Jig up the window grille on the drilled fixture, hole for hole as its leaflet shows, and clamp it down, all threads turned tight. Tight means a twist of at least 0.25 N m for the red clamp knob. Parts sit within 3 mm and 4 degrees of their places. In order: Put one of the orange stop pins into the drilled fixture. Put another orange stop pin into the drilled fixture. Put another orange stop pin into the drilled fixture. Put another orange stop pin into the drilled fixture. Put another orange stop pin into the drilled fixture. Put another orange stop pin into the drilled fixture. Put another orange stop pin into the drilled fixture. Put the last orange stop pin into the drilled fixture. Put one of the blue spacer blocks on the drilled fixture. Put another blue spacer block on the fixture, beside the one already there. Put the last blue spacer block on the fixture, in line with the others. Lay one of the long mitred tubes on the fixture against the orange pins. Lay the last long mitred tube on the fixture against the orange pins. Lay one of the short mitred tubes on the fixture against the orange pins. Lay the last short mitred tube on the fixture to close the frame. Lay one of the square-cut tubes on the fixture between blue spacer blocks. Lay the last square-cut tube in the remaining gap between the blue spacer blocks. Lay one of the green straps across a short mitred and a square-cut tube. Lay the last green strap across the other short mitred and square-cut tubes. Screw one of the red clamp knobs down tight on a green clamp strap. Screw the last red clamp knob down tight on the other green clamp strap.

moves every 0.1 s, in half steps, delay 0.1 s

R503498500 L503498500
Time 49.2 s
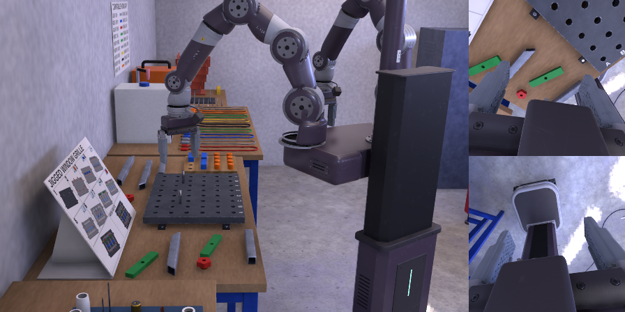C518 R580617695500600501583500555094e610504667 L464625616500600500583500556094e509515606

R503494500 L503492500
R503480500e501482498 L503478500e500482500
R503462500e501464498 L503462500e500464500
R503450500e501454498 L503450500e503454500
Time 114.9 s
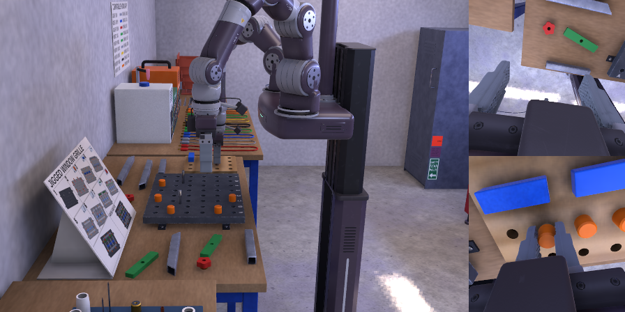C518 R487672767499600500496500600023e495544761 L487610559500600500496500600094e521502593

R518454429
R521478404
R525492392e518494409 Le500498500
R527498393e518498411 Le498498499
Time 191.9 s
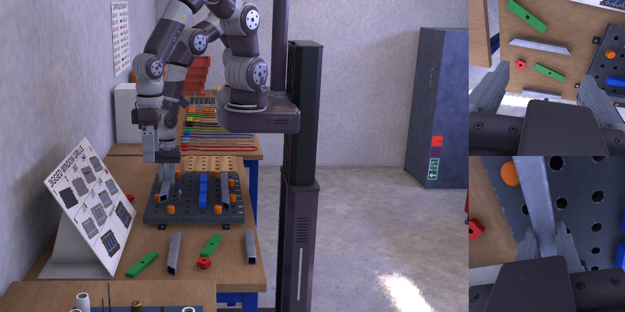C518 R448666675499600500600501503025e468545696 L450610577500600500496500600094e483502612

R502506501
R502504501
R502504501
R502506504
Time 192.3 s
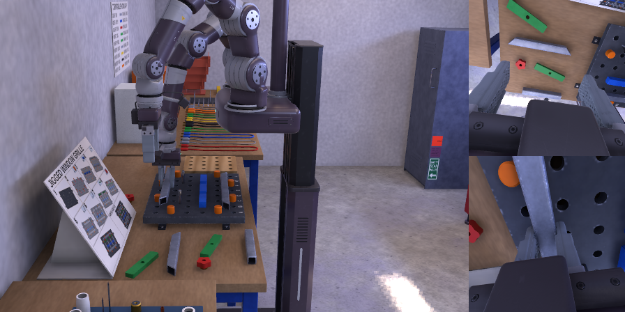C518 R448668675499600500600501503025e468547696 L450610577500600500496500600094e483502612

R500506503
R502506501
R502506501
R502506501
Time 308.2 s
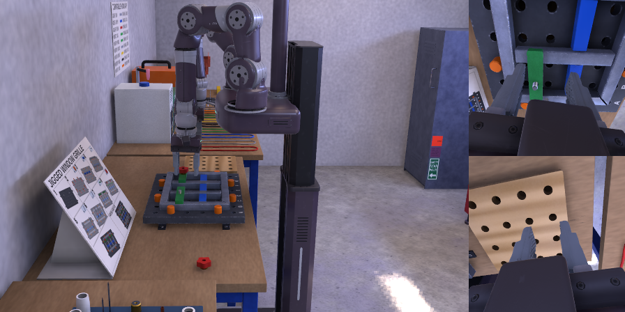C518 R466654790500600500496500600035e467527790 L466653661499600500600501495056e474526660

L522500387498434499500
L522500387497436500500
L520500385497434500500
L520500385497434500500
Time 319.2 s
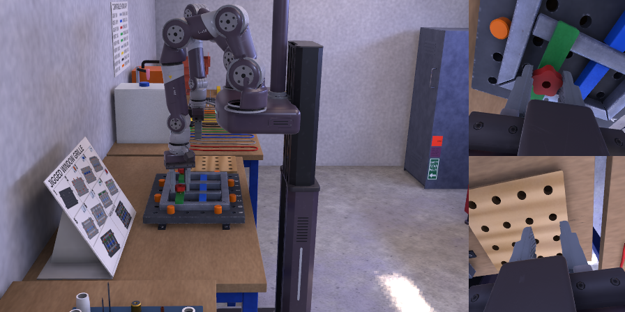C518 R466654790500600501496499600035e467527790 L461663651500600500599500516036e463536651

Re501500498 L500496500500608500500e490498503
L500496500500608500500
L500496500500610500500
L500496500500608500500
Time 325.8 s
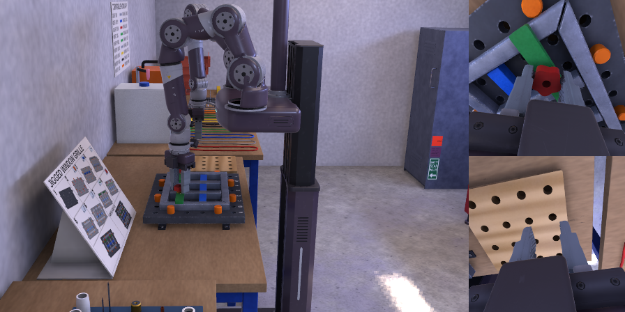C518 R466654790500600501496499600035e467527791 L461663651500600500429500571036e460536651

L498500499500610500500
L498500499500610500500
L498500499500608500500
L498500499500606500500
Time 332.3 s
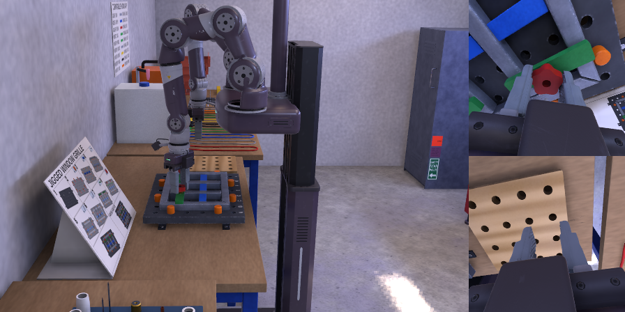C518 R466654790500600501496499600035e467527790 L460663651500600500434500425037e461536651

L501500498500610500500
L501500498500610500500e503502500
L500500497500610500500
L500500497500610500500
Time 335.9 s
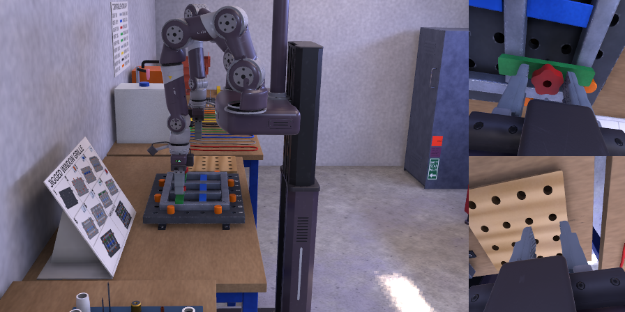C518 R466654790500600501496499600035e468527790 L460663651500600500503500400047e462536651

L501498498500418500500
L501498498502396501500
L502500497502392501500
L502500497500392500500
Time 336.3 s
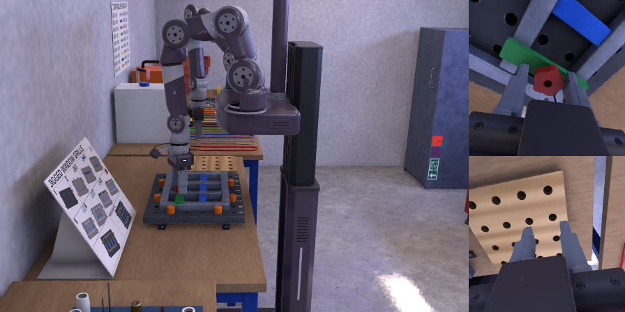C518 R466654790500600501496499600035e468527790 L460663651500600500551500414047e463536651

L501498498500390500500
L501498498500392500500
L503500500500390500500e494500501
L504500498501390498500
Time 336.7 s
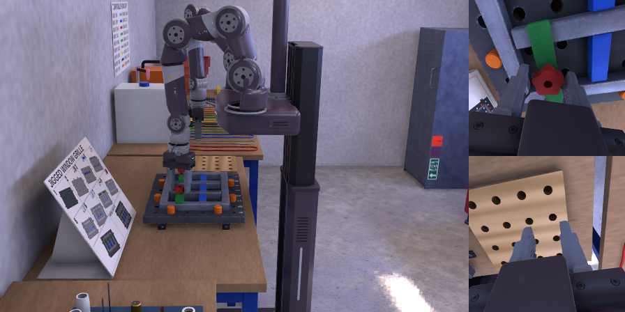C518 R466654790500600501496499600035e468527790 L460663651500600500597500477047e463536651

L501500498500392500500
L501498498500394500500
L501498498502392501500e501498498
L502498497502392501500
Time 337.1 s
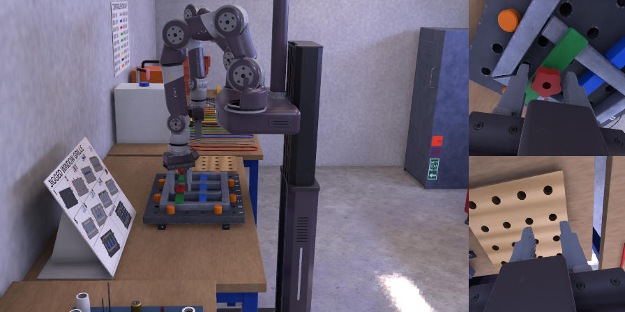C518 R466654790500600500496500600035e467527790 L460663651500600500584500555047e463536651

L502500497500392500500
L501500498500390500500
L501498498500390500500
Re501500498 L501498498502392501500e496500499
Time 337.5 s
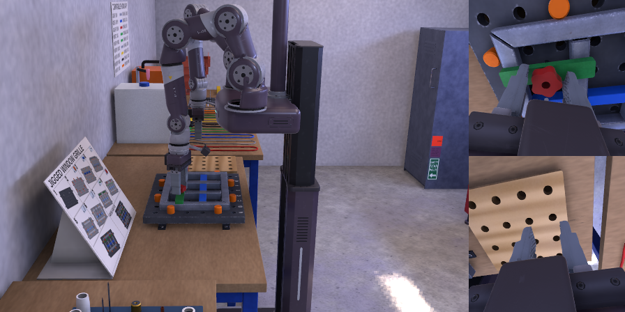C518 R466654790500600501496499600035e467527791 L460663651500600500518500598047e463536651

L502498497502392501500
L502500497500392500500
L501500498501390498500
L503500500502390501500
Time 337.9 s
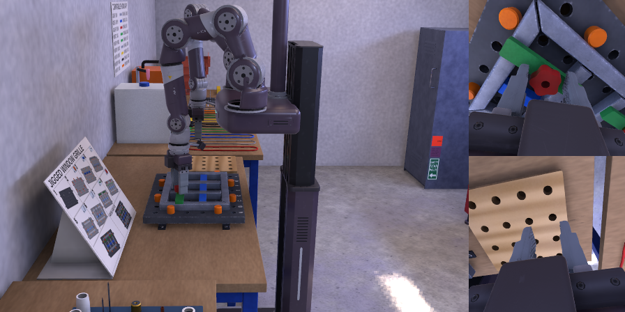C518 R466654790500600501496499600035e467527790 L460663651500600500442500581047e462536651

L504498498500392500500
L501498498500392500500
L500498497500390500500
L501500498502392501500
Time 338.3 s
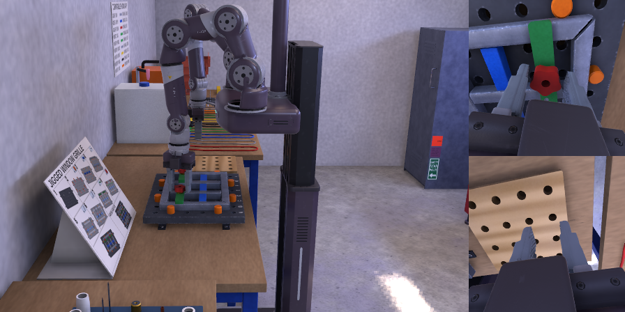C518 R466654790500600501496499600035e467527790 L460663651500600500401500514047e462536651

L501500498502392501500
L501498498500390500500
L501498498500396500460
L504500498500432500460
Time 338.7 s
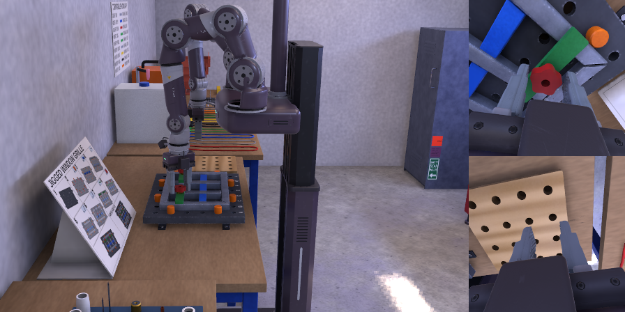C518 R466654790500600501496499600035e467527790 L460663651500600500421500438047e462536651

L501502498499474502462
hold
L501502498500506500500
L501502498500542500500
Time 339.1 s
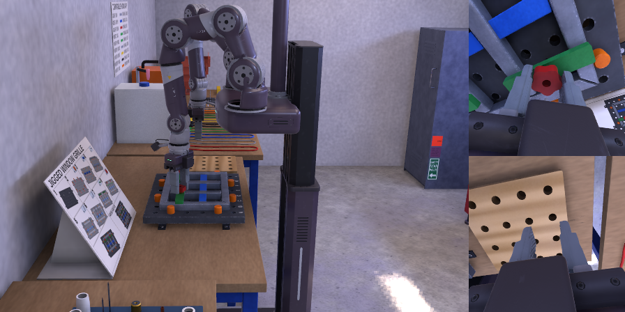C518 R466654790500600501496499600035e467527790 L460663651500600500444500417038e462536651

L501502498500582500500
L501502498500604500500
L501502498500610500500
L501502498500612500500
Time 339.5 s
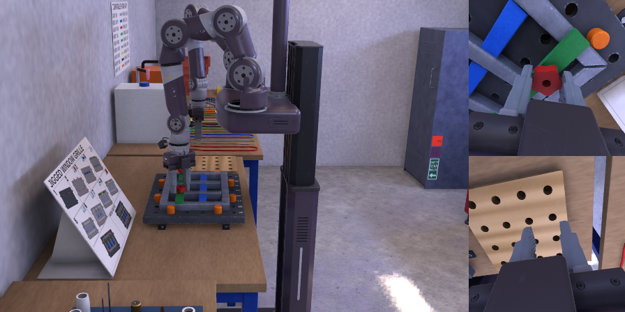C518 R466654790500600500496500600035e467527790 L460663651500600500412500453038e461536651

L500502497500612500500e503502500
L500502497500610500500
L500502497500610500500
Re499500502 L500502497500612500500e503502500
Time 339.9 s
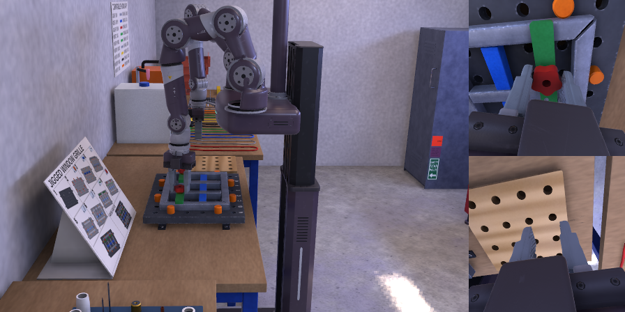C518 R466654790500600501496499600035e467527790 L461663651500600500405500532038e462536651

L498502499500610500500
L498502499500610500500
L498502499500612500500
L498502499500612500500
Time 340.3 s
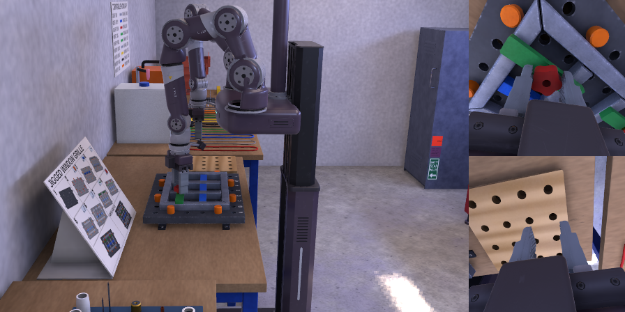C518 R467654790500600500496499600035e467527790 L461663651500600500457500590038e462536651

L498502499500612500500
L498502499500610500500
L497502500500612500500e504502501
L497500500500610500500
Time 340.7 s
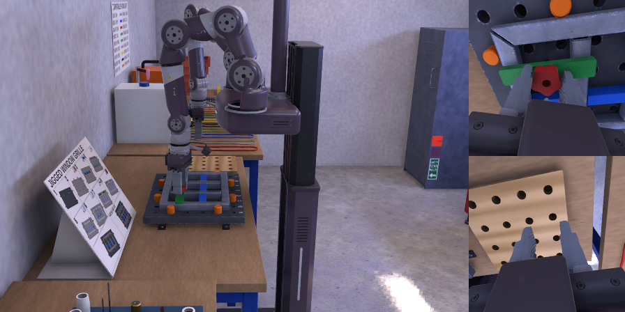C518 R466654790500600501496499600035e467527790 L461663651500600500545500589038e462536651

L497500500500612500500
L497500500500612500500
L499500502500612500500
L499500502500612500500
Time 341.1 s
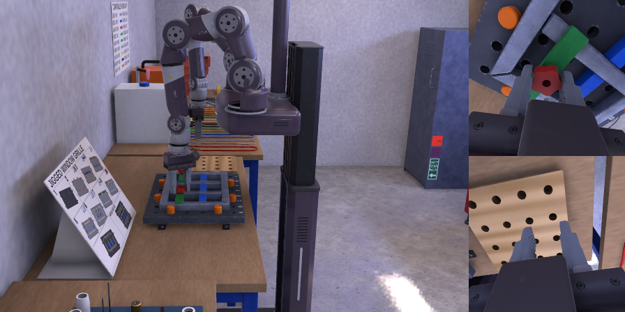C518 R466654790499600501496499600035e468527790 L461663651500600500596500529038e463536651

L499500502500612500500
L499500502500610500500
Re499500502 L499500502500612500500e506502499
L502500501500612500500
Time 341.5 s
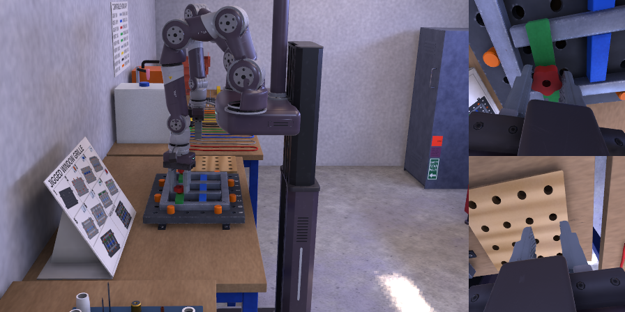C518 R466654790500600501496499600035e468527790 L460663651500600500592500460038e462536651

L502500501500610500500
Re499500502 L502500501500610500500e504502498
L502500501500608500500
L502500501500570500500
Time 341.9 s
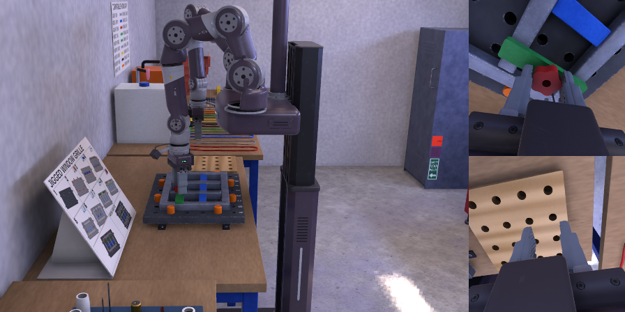C518 R466654790500600501496499600035e467527790 L460663651500600500534500406038e463536651

L502500501500528500500
hold
hold
L503498500500500500500
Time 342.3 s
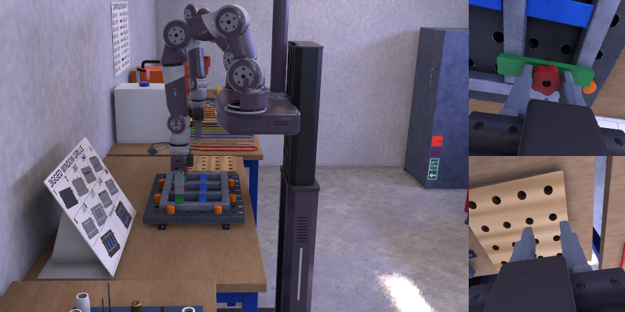C518 R466654790500600501496499600035e467527790 L460663651500600500504500400038e464536651

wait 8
L503498500500500500510
L503498500500500500509
hold
hold
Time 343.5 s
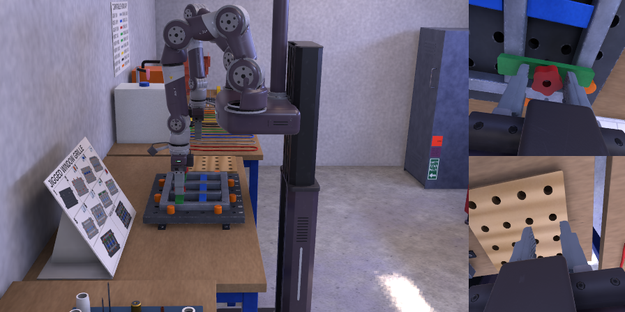C518 R466654790500600501496499600035e467527790 L460663651500600500504500400047e464536651

L501500498500476500500
L500500497500432500500
L501500498500400500500e501502498
L501500498502390501500e498500499
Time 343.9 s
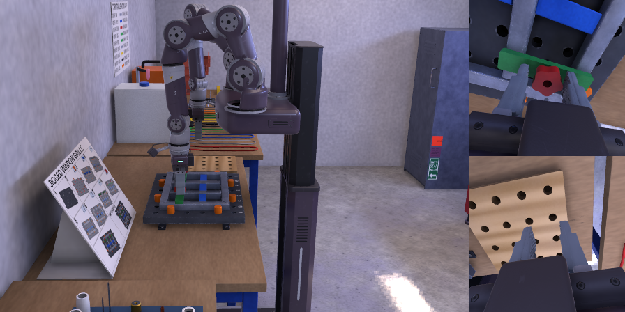C518 R466654790500600501496499600035e467527790 L460663651500600500527500404047e464536651

L501500498502388501500
L502500497500386500500
L504498498500386500500
L503498500500388500500e499500502
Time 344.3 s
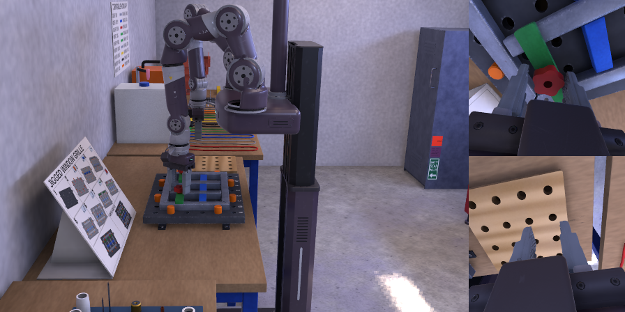C518 R466654790500600501496499600035e467527790 L460663651500600500589500455047e464536651

L501498498500388500500
Re500500500 L501500498500386500500e493500500
L501500498502388501500
L502500497502388501500
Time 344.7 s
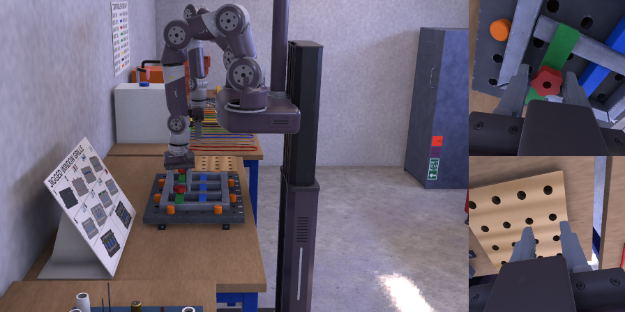C518 R466654790500600501496499600035e467527791 L460663651500600500589500545047e463536651

Re501500498 L502498497500388500500e496500499
L504498498501388498500
L501498498501388498500
L501500498500388500500e497500500
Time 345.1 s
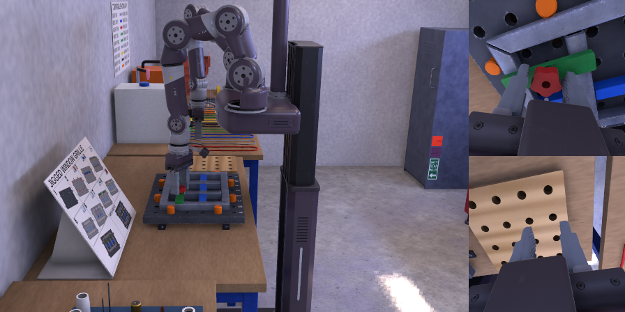C518 R466654790500600500496500600035e467527790 L460663651500600500536500593047e463536651

L501500498500388500500
Re501500498 L501500498502386501500e494500501
L501498498502388501500
L502498497500386500500
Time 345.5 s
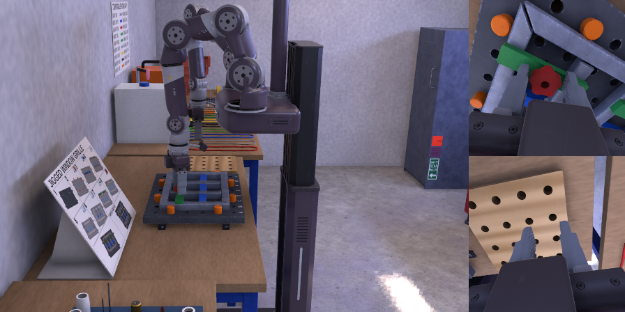C518 R466654790500600501496499600035e467527790 L460663651500600500455500589047e463536651

L501498498500386500500
L504500498500390500500
L501500498500388500500
L501500498500386500500
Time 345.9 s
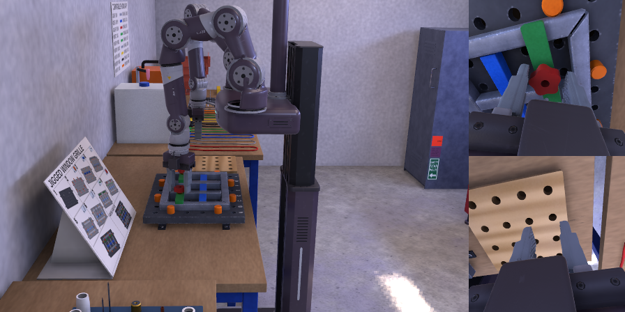C518 R466654790500600501496499600035e467527790 L460663651500600500401500516047e462536651

L501500498502412501460
L502500497500456503460
L501500498499488502460
L500500497500500500490
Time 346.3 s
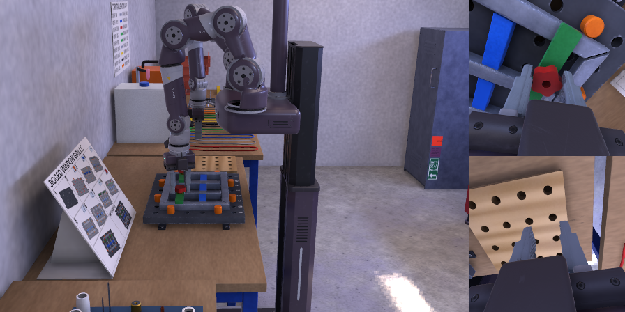C518 R466654790500600501496499600035e467527790 L460663651500600500406500466038e462536651

L501500498500526500490
L501500498500570500490
L501500498500600500500
L500500497500612500500
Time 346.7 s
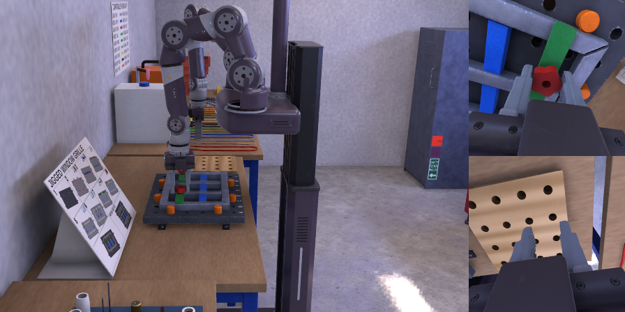C518 R466654790500600501496499600035e467527790 L461663651500600500401500488038e462537651

L498500499500612500500e503500500
L498500499500610500500
L498500499500612500500
Re499500502 L498500499500612500500e504500498
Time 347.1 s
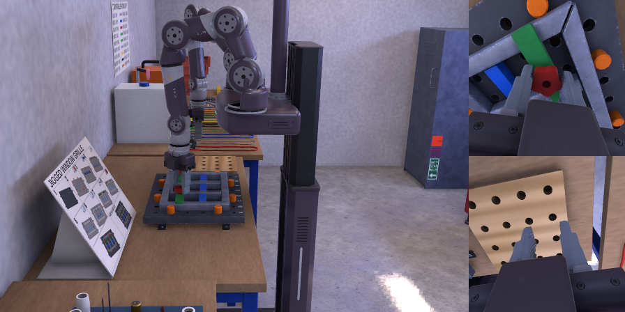C518 R466654790500600501496499600035e468527790 L461664651500600500423500564038e462537651

L498500499500612500500
L498500499500612500500
L498500499500612500500e500500500
L498500499500612500500
